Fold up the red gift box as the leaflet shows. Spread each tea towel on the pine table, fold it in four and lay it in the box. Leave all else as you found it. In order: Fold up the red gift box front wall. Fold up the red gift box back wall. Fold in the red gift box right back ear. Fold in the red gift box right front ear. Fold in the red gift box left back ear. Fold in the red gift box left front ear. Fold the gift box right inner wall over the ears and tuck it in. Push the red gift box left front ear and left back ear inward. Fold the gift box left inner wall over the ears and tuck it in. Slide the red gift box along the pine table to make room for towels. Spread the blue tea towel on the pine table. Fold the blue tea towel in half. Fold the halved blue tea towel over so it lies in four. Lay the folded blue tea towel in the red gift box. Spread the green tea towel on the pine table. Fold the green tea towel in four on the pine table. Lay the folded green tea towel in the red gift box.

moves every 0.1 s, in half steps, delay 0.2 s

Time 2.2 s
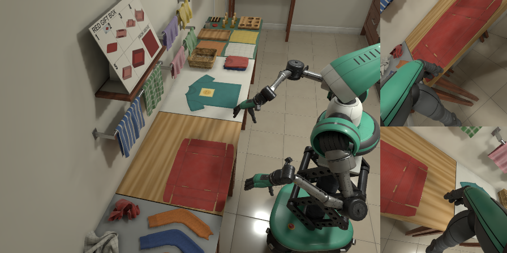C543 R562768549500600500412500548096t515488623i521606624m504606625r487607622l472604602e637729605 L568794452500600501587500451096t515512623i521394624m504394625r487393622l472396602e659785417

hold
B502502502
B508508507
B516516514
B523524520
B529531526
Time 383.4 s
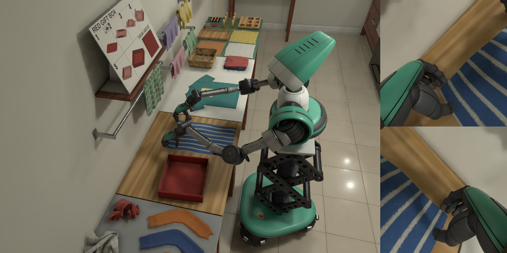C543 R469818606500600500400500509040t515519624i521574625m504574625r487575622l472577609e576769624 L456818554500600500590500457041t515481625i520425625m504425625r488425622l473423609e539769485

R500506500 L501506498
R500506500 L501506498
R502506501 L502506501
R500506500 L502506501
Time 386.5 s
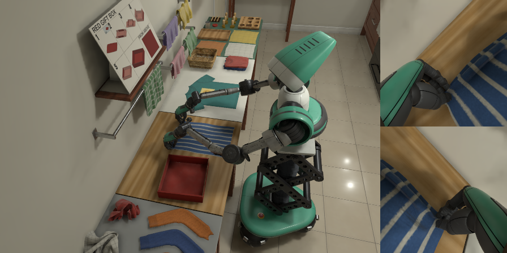C543 R469820606499600500400499509000t515536626i522552626m504551626r487547622l472549609e576769623 L456820555499600500590501457001t515462626i521445626m504448626r488453621l473450609e539769486

Rt507549471i497474486m501487492 L500510497i500506499
Rt507547472 L500508497t501486496i499506498m501504499
Ri497473486 Lt503469487i498514493m501508496
Rm497487493 Lt506456476i498522489m501512494
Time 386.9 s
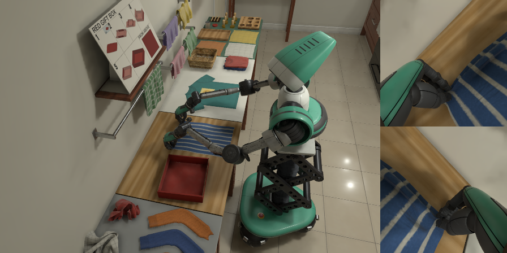C543 R469820606499600500400499509000t515539625i521552626m507551626r487547622l472549609e576770623 L456820555500600500590500457000t515462625i521448626m504448625r488453621l473451609e539769486

Lt507454472i498525487m501513493
L498510496
hold
hold
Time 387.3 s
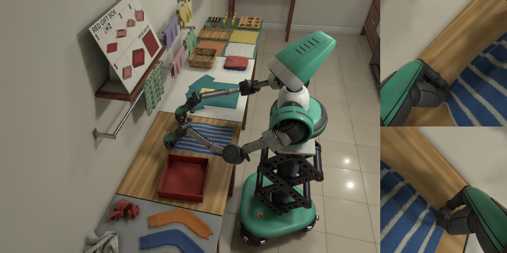C543 R469820606499600500400499509000t516539625i521552626m508551626r487547622l472549609e576770623 L456820555500600500590500457000t515458625i521447626m505449625r488453621l473451609e539769485

hold
hold
hold
hold
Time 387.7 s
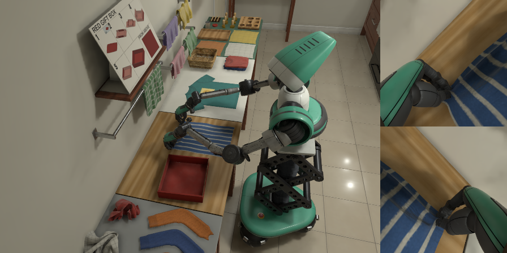C543 R469820606499600500400499509000t516539625i521552626m508551626r487547622l472549609e576770623 L456820555499600500590501457000t516458625i522447626m506448626r488453621l473451609e539769485

R499510502 L500508497
hold
R500508503
L501510498
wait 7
R502500501 L501500498
R504490501 L503490497
R506476500 L505476497
R510464498 L508464496
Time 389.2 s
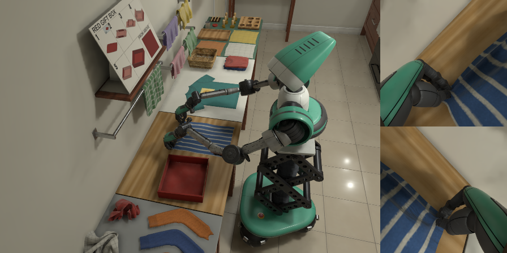C543 R469819606500600500400500509000t516539625i522552626m508551626r487547622l472549609e577770624 L456820554500600500590500457000t516457625i522447626m506448626r488453621l473451609e539770485

R517458496500500503500 L514458493502500501500
R521458494 L519456493502500504500
R524460494499500504500 L524460494503500505500
R526462493500500506500 L525462492503500505500
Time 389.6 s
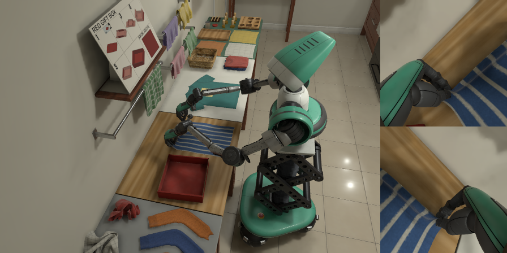C543 R472811605498600500400498509000t516539625i522552626m508551626r487547622l472549609e579770628 L459811554498600501590502457000t516457625i522447626m506448626r488453621l473451609e539769480

R531466492500500506500 L528464492502500504500
R531468492500500506500 L531466492502500504500
R532470490500500506500 L533470491502500504500
R535472490500500506500 L535470490503500505500
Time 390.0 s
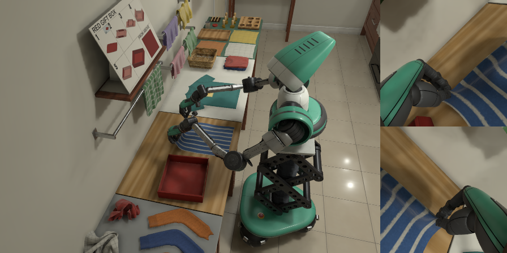C543 R478804604494600501401494509000t516539625i522552626m508551626r487547622l472549609e584771633 L465804552495600502590506458000t516457625i522447626m506448626r488453621l473451609e541770474

R537474490 L537474490503500505500
R540476489502500504500 L540476489502500504500
R542478488500500506500 L540478489502500504500e509498468
R542480488500500506500 L540478489502500504500
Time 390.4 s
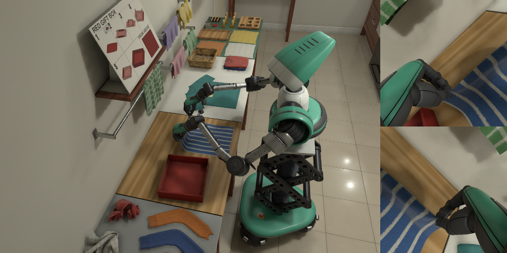C543 R485798602490599501401489509000t516539625i522552626m508551626r487547622l472549609e589772637 L472798550490599504590511458000t516457625i522447626m506448626r488453621l473451609e544772467

R542484488500500506500e529498522 L542482488502500504500
R543488486e529498522 L544486488502500504500
R544492488500498503500 L544490488502502504500
R544494488499498504500 L544494488502502504500
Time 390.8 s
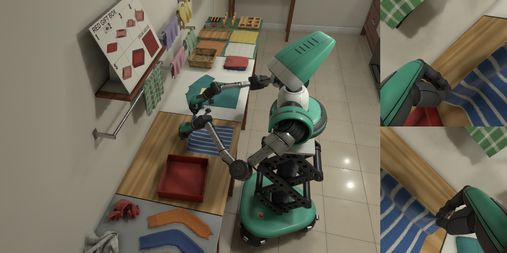C543 R494795599485599502402485510000t516539625i522552626m508551626r487547622l472549609e595772642 L481794548487599506590515458000t516457625i522447626m506448626r488453621l473451609e546771460

R543494486499500504500 L542494488503500503500
R543494486500500503500 L542496488503500503500
R540496489500500503500 L540496489502500504500
R535498490500500503500 L536498488
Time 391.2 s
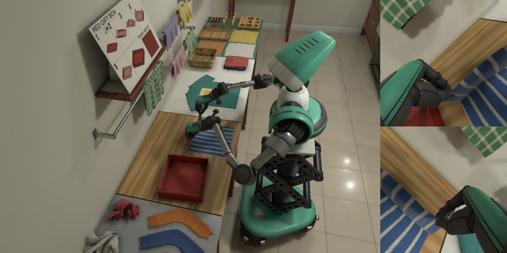C543 R503793597482598501402482509000t516539625i522552626m508551626r487547622l472549609e602774645 L490793546484598508589518458000t516457625i522447626m506448626r488453621l473451609e550773454

R528498492500500503500 L528498492502500501500
R521500494 L519500495
R510500498 L513500498500500500500
hold
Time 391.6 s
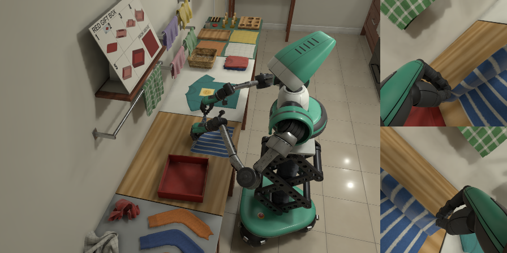C543 R509793595480598502403480509000t516539625i522552626m508551626r487547622l472549609e606774647 L496793544482598509589520458000t516457625i522447626m506448626r488453621l473451609e553773451

hold
hold
hold
L500500500
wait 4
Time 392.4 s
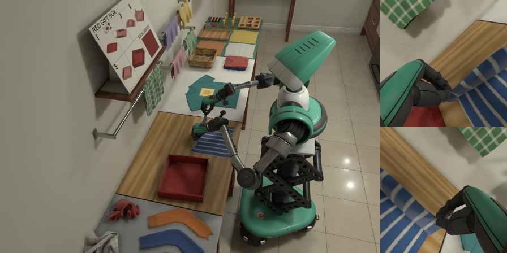C543 R510793595480598501402480509000t516539625i522552626m508551626r487547622l472549609e606774647 L497793544482598508589520458000t516457625i522447626m506448626r488453621l473451609e553773450

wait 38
R511500496502500501500 L510500498500500503500
R522502492500500503500 L522502495
R533506491500500503500 L533506491502500504500
R539508491502500504500 L540508489
R543510489500500506500 L543510489502500504500
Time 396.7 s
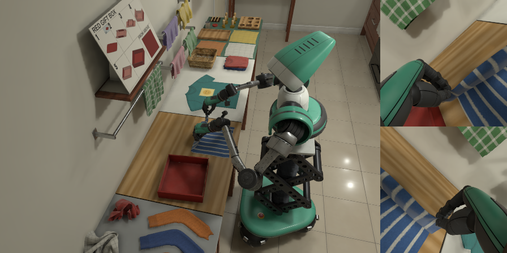C543 R513794594479598502403478509000t516539625i522552626m508551626r487547622l472549609e609774648 L501794543480598509588522458000t516457625i522447626m506448626r488453621l473451609e555774448

R542514488500500506500 L543514489502500504500
R542516488 L543518489502500504500
R542520488500500503500 L543520489502500504500e522496474
R540524489500500506500 L542522491502500504500
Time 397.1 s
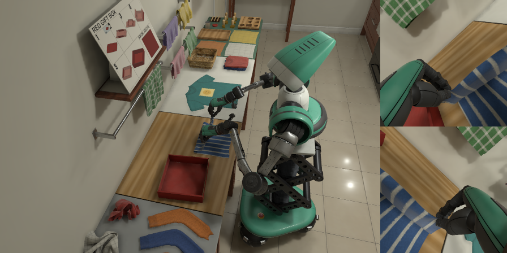C543 R522797592475597502404475509000t516539625i522552626m508551625r487547622l472549609e617775649 L510796541477597510588525459000t516457625i522447626m506448626r488453621l473451609e561774443

R539528491 L539526491502500504500
R537530490500500503500 L539532491502500504500
R536532491500500503500 L538534493
R533534491499500504500e532494506 L536534491502502504500
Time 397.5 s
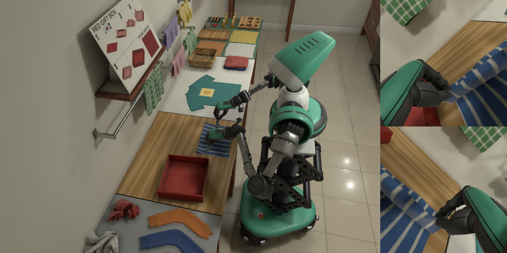C543 R530802590472596503404472509000t516539625i522552626m508551625r487547622l472549609e624775651 L518802539474596512587528459000t516457625i522447626m506448626r488453621l473451609e566774439

R533536491500500506500 L536536491
R533536491 L533536491502500504500
R532536493500500503500 L532536493
R526534493500498503500 L526534493502500504500
